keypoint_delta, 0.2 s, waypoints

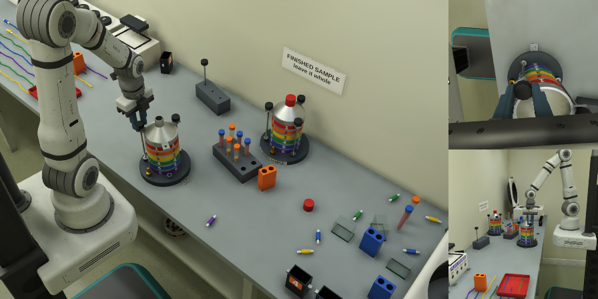R -266 1010 1077, 1 100 -1, 63 0 78, 25. Base. Camera 1203, 0 72 69, 100 0 0

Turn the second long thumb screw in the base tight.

R503500500487499538501500464 B500500500
